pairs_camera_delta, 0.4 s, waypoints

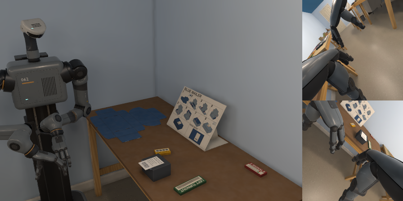R -462 339 1357, 8 96 25, 92 -17 36, 96, tips 17 -13 122, 29 106 123, 6 107 125, -18 107 121. L -467 319 1517, 9 95 28, -45 -22 87, 96, tips 17 13 122, 29 -106 123, 6 -107 125, -18 -107 121. Base. Camera 1759, -2 -93 -38

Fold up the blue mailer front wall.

R: position x=+1 y=+0 z=+0 thumb thumb_x=+0 thumb_y=+0 thumb_z=+0 index index_x=+0 index_y=+0 index_z=+0 middle middle_x=+0 middle_y=+0 middle_z=+0 ring ring_x=+0 ring_y=+0 ring_z=+0 | L: position x=+0 y=+0 z=+0 | base forward=+0 left=+0 turn_left=+9.9
